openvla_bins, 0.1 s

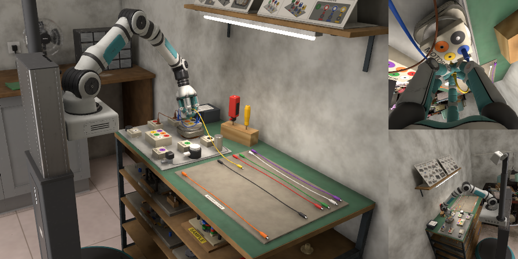R -19 -75 1984, 22 97 3, 61 -12 -78, 5, tips 0 -9 141, 9 -4 146, 8 8 144, -8 9 144, -10 -3 146. Base. Camera 817, 2 -92 -38

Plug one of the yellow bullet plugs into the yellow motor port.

128 128 128 128 128 128 41 128 127 129 128 128 128 128 128 128 128 128 128 128 127 127 128 128 128
